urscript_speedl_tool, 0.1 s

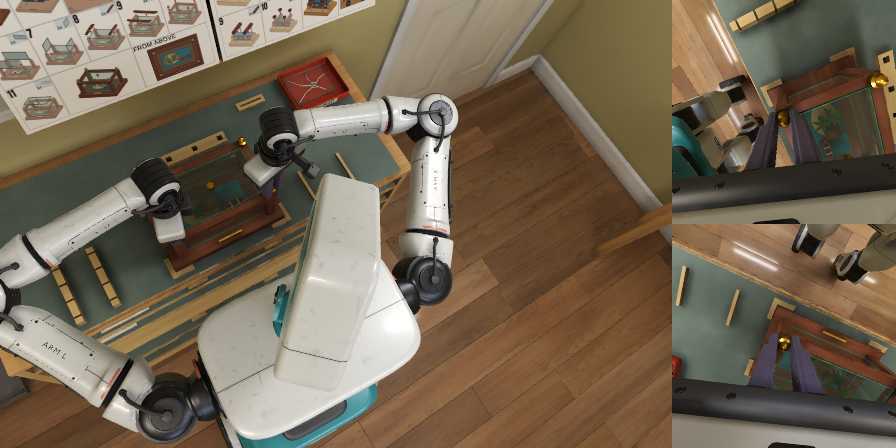R 34 1060 484, 0 100 0, -68 0 -73, 19. L -162 1060 363, 0 100 0, -29 0 96, 18. Base. Camera 1237, 16 92 35, 99 -17 0

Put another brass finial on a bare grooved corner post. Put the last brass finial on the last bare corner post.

speedl(in_tool([0.004, -0.005, 0.023, 0.00, 0.00, 0.00]), a=5) # right
rq_move(255) # right
speedl(in_tool([0.000, -0.001, 0.015, 0.00, 0.00, 0.00]), a=5) # left
rq_move(255) # left
set_base([0.000, 0.000, 0.00])
